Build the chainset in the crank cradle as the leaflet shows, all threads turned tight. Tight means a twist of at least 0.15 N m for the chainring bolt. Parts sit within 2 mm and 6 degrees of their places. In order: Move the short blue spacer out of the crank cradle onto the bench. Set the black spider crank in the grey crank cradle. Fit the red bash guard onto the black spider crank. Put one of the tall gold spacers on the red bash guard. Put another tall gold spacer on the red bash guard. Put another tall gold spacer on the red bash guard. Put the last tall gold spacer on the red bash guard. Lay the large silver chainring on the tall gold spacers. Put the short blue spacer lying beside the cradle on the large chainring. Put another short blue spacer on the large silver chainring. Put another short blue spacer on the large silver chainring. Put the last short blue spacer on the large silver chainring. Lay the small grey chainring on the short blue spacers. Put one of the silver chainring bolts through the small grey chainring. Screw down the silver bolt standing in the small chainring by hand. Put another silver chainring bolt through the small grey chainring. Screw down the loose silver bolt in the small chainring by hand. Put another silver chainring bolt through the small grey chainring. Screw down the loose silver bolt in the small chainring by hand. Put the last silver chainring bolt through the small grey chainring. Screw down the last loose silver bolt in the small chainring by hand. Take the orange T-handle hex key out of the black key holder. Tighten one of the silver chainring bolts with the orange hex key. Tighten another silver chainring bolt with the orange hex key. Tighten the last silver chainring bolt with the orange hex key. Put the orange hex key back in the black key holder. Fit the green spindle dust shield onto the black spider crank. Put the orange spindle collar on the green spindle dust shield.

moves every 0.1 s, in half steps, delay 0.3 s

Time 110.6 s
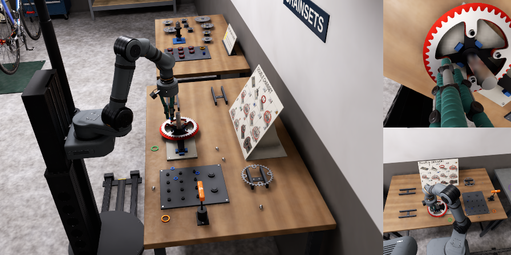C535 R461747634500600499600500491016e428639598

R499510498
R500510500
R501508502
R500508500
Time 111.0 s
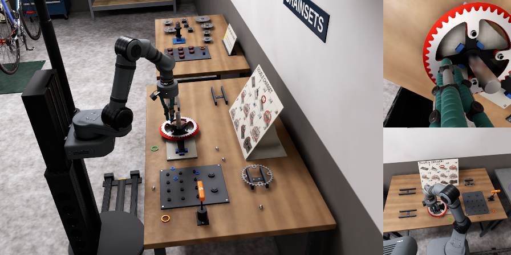C535 R460749633500600500600500491016e428639598

R500508500
R500506500
R500504500
R500504500
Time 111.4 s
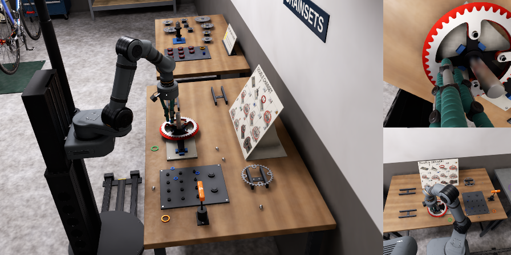C535 R461751634500600500600500491016e429640599

R500504500
R500504500
R500504500
R500504500
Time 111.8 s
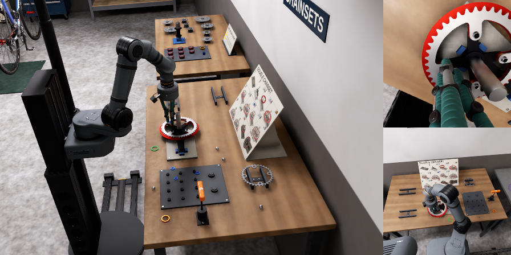C535 R461752634500600500600500491016e430640600

R500504500
R500504500
R500506500
hold
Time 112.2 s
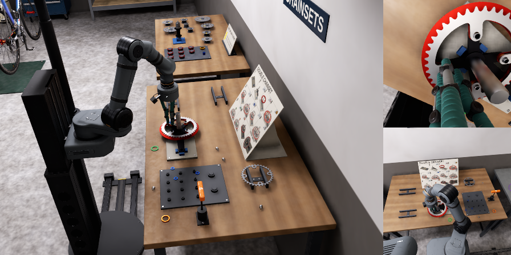C535 R461752634500600500600500491016e430641600

R500500500
hold
hold
hold
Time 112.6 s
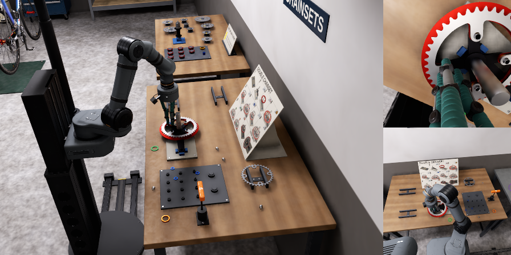C535 R461753634500600500600500491016e430641600

hold
hold
R500500500500500500510
R500500500500500500506
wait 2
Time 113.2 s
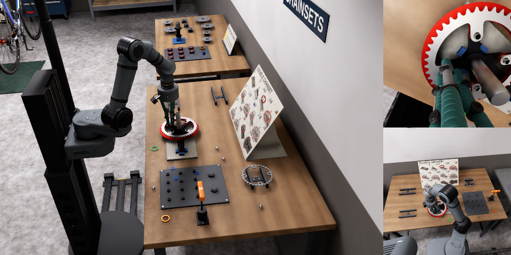C535 R461753634500600500600500491016e430641600

hold
hold
R499482498
R499462498
R500440500
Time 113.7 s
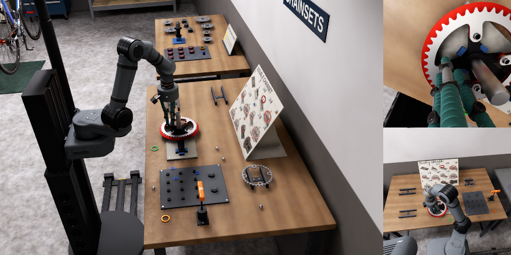C535 R461753634500600500600500491022e430641600

R500424500
R501420492
R502426475500504500500
R505452438500516500500
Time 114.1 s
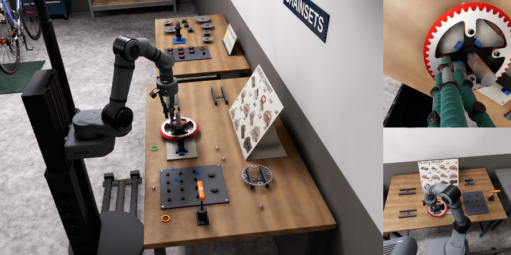C535 R461740633500600500600500491022e425637595

R506480403500526500500
R506508384500530503500
R506528384498528501500
R507540388500528500500
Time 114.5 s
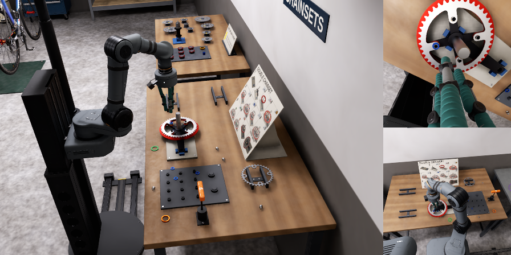C535 R462729617501600501597500477022e419634584

R506544390500528500500
R506542387497528500500
R506542387497528500500
R506542387499530498500
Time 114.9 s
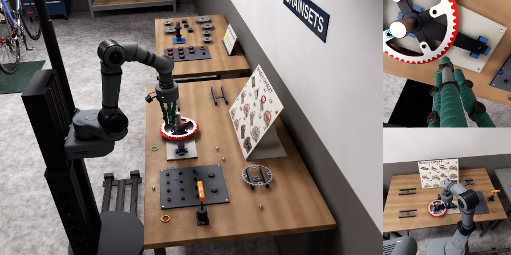C535 R463737596500600501591501459022e415634573

R507540388499528498500
R506536397497526500500
R507530413497522500500
R504524441499514498500
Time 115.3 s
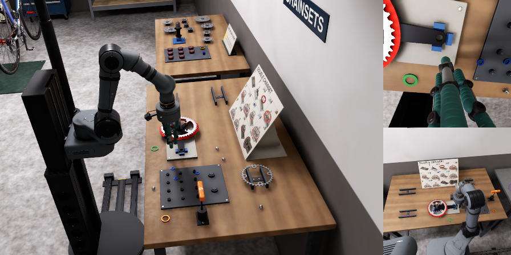C535 R464747568500600501579501439022e418636565

R503518466499508498500
R501510486
hold
hold
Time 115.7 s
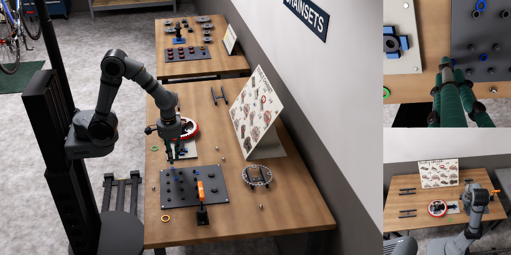C535 R465753556500600501572501431022e421638559

hold
hold
R497512497500502500500
R493524492
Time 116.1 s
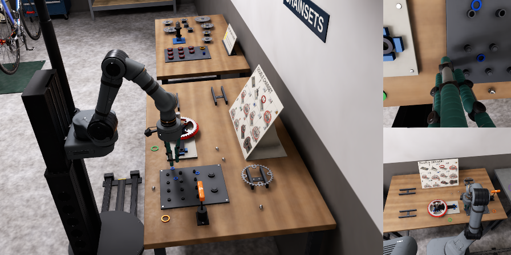C535 R465753556500600500572500431022e422638559

R495526494
R496522498
R498520501
R500518500
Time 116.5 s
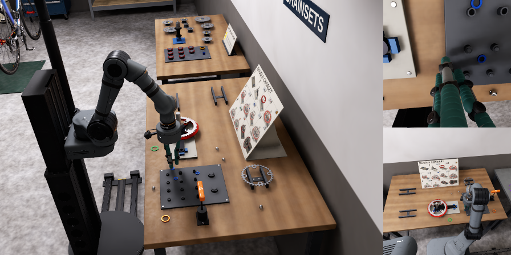C535 R464757555500600500572500430022e424639558

R500512500
hold
hold
R500500500500500500491
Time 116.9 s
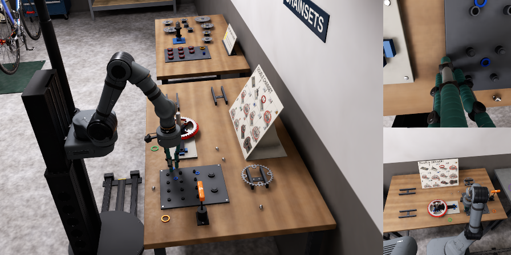C535 R464761555500600500572500430022e427640558

hold
hold
hold
hold
R500500500500500500495
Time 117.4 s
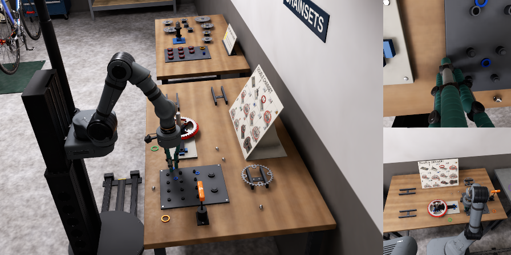C535 R464761555500600500572500430017e427640558

hold
hold
R500482500
R498464504
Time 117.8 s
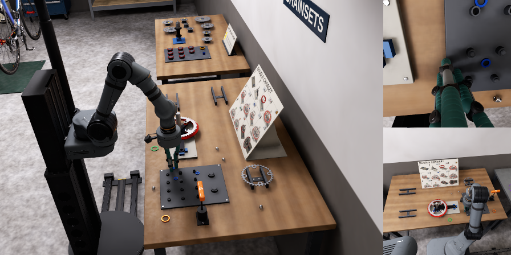C535 R464761555500600500572500430016e427640558

R498462528
R500468558500502500500
R500476589498504501500
R497480610500506503500
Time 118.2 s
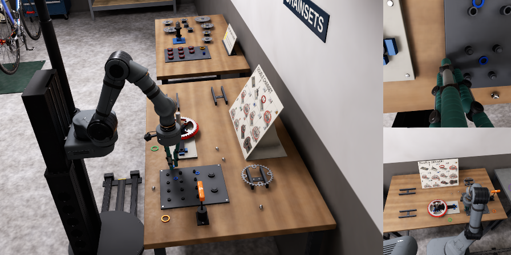C535 R463755556501600500572500430016e422638559

R495482617501506502500
R497482619503506500500e501498544
R497482619503506500500
R497482616503506500500
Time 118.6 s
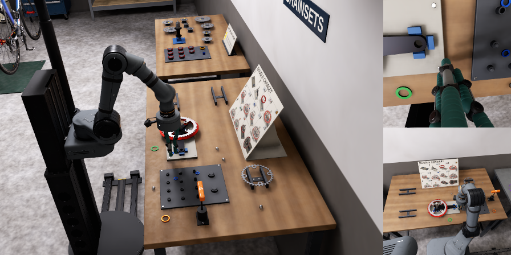C535 R463750577500600499569499428016e420635570

R498484608
R499486593501504502500
R501492565
R500500540
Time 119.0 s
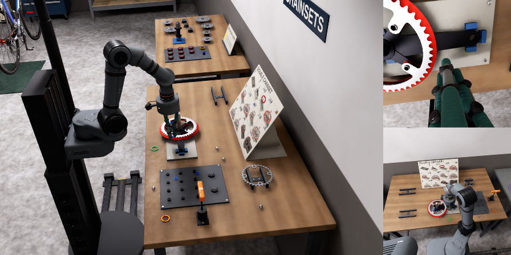C535 R462746602501600499566499425016e422635581

R499502517503502500500
hold
hold
R502500499
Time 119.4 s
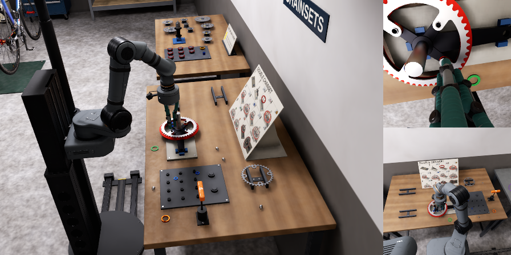C535 R462745615500600500565500424016e424636587

hold
R500504500
R500508500
R500510500
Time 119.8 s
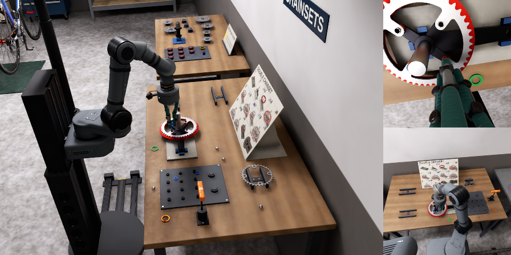C535 R462745615500600500564500423016e424636586

R499510498
R499510498
R500510500
R501508502
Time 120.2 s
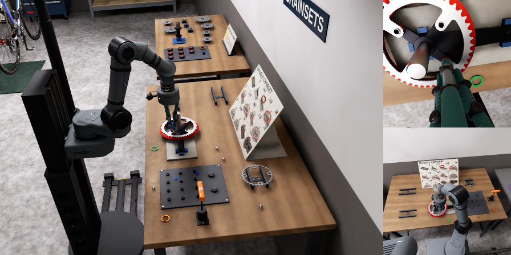C535 R462747615500600500564500423016e425636587

R500508500
R500508500
R500508500
R500508500
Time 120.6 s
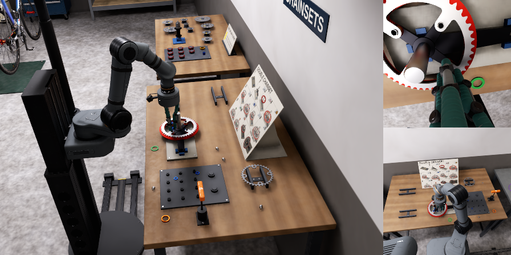C535 R462748615500600500564500423016e426637588

R500508500
R500506500
R500504500
R500504500
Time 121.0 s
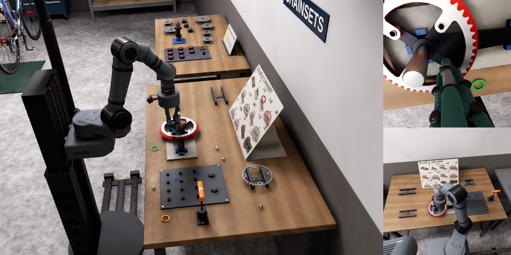C535 R462750615500600500564500423016e427637589

R500504500
R500504500
R500504500
R500504500
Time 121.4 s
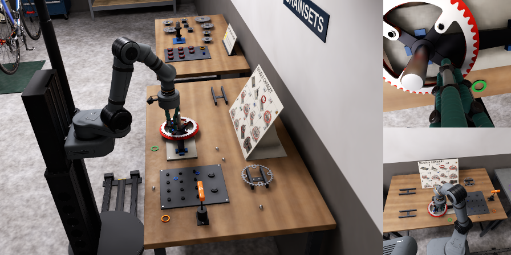C535 R462751615500600500564500423016e427637589

R500504500
R500504500
R500504500
R500504500
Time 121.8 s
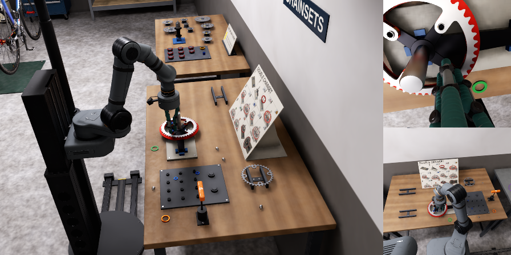C535 R462752615500600500564500423016e428637589

hold
R500500500
hold
hold
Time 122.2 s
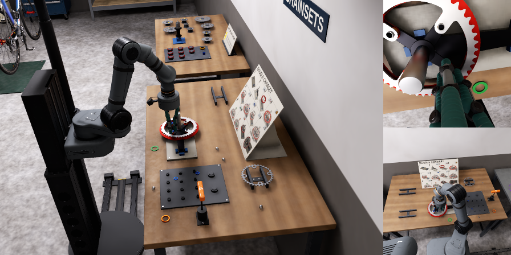C535 R462753615500600501564500423016e428637589

hold
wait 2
R500500500500500500510
R500500500500500500506
hold
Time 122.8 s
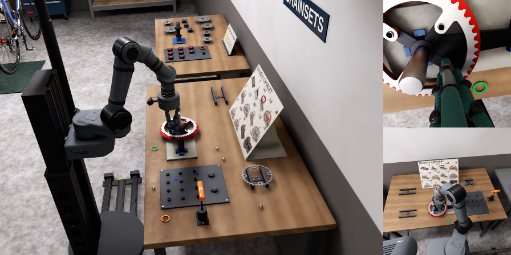C535 R462753615500600500564500423016e428637589

hold
hold
hold
R502484499
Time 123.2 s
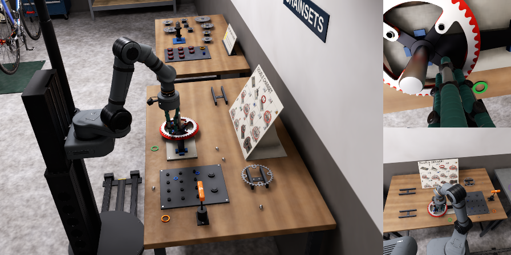C535 R462753615500600500564500423022e428637589

R505468490
R517472462500510500500
R529486430500520500500
R541498407500526500500
R546506394500530500500
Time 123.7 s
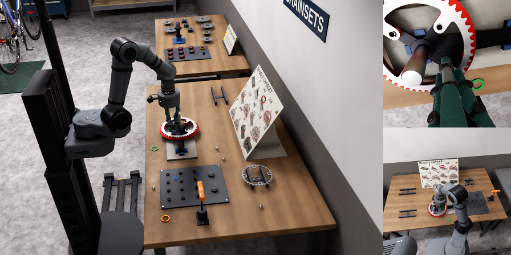C535 R464748612500600500562500421022e425636586

R547510391499532498500
R547510391497530500500
R548510390497530500500
R548508390499530498500
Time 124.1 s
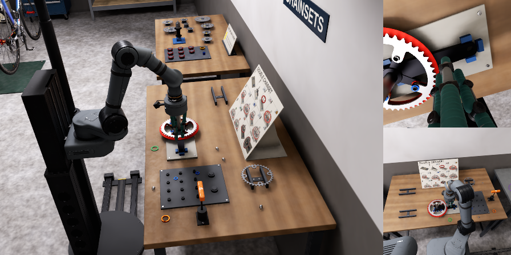C535 R475749586500600501541501409022e429638576

R548508390499530498500
R548506393499530498500
R546506403499528498500
R538506415499524498500
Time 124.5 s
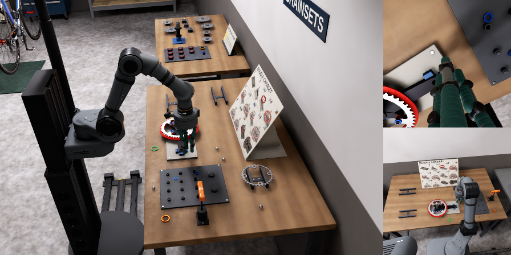C535 R485751562499600501519501402022e436641565

R526508441497516497500
R514508467497510497500
R508506488
R503502497
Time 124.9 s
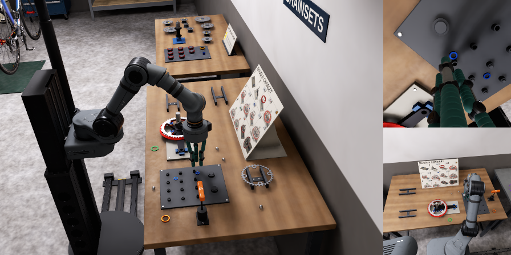C535 R492752547500600501504501400022e442646557

hold
hold
hold
R494512500
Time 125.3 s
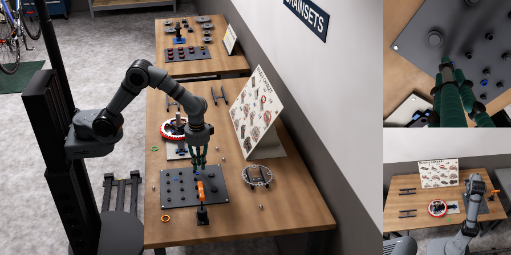C535 R493753545500600500502500400022e443647556

R490524501
R490526501
R494524500
R497522500
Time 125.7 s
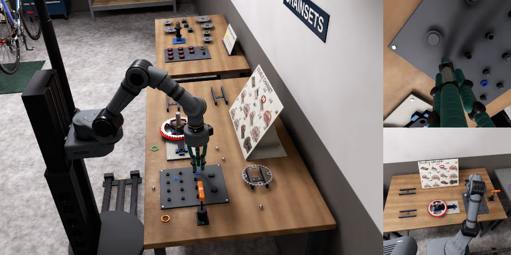C535 R491756545500600500502500400022e443647555

R500518500
R500510500
hold
hold
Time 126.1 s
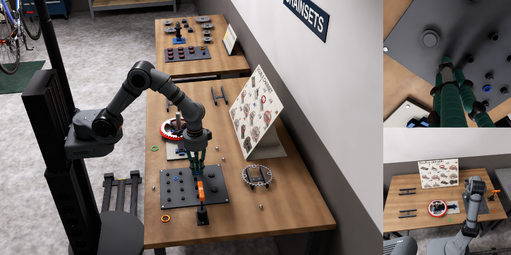C535 R491761545500600500502500400022e445649555

R500500500500500500491
hold
hold
hold
hold
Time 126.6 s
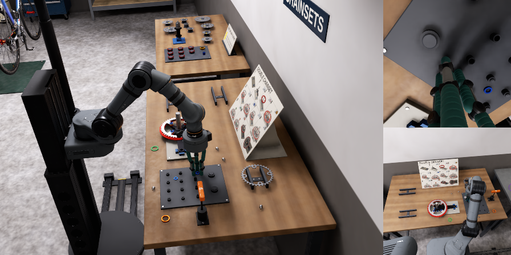C535 R490761545500600500502500400019e445649555

R500500500500500500495
hold
hold
R500482500
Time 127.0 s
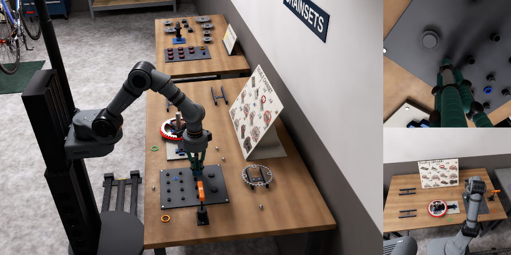C535 R491761545500600500502500400016e445649555

R500466506
R496466532
R492472562
R488478590
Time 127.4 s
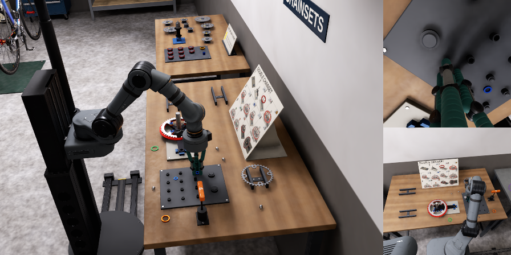C535 R491758545501600500502500400016e443647556

R485482608500500503500
R484484614
R483484615
R483484615e485490550
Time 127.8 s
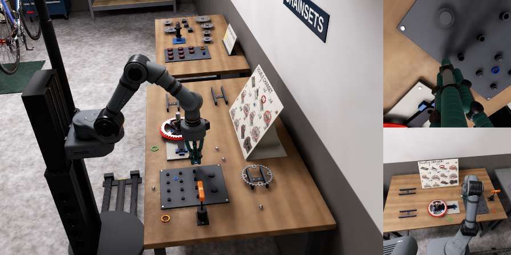C535 R488752564501600499502499400016e440643566

R483484615
R484482614
R484484614
R486486604
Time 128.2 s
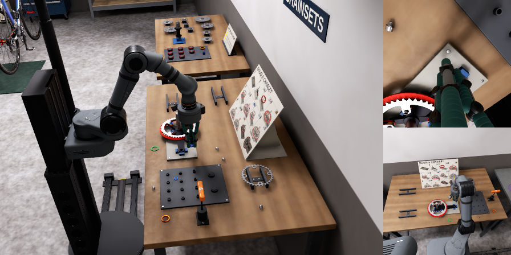C535 R485748586500600499502499400016e437640579

R488488587
R491494560
R494500536
R497502515
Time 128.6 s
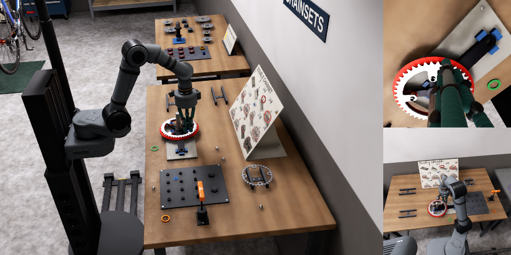C535 R481745612500600499502499400016e436639590

R500500503
hold
hold
hold
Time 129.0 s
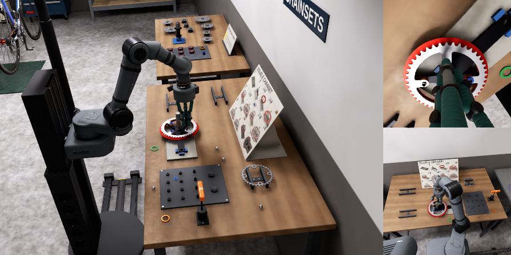C535 R480745617500600500502500400016e436640593

R500504500
R502508499
R502510499
R500510497
